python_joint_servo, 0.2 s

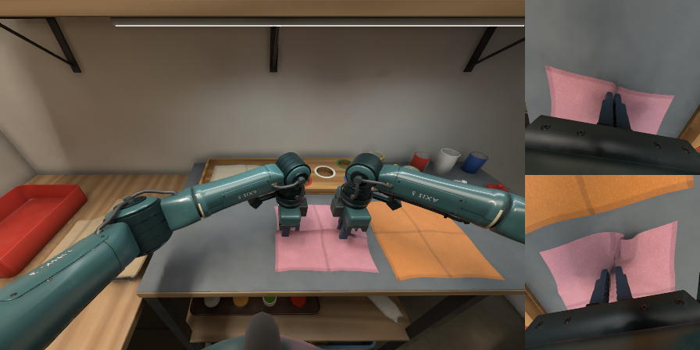R joints 71 47 -82 100 -104 87 144, 463 -220 13, 0 -2 -100, -100 2 0, 12. L joints 67 0 -76 72 -116 96 157, 466 -63 13, 0 0 -100, 100 -2 0, 2. Torso joints 400. Base. Head 0 38. Camera 115 0 481, 79 0 -61, 0 -100 0
right.servo_j([1.237, 0.815, -1.425, 1.737, -1.821, 1.527, 2.506])
right.gripper.move(0.012)
left.servo_j([1.171, -0.009, -1.318, 1.254, -2.033, 1.674, 2.734])
left.gripper.move(0.002)
torso.move(0.400)
base.move(0.000, 0.000, 0.000)
head.move(-0.001, 0.662)

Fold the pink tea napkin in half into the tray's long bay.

right.servo_j([1.233, 0.814, -1.428, 1.734, -1.825, 1.522, 2.505])
right.gripper.move(0.008)
left.servo_j([1.169, -0.008, -1.320, 1.250, -2.033, 1.674, 2.731])
left.gripper.move(0.001)
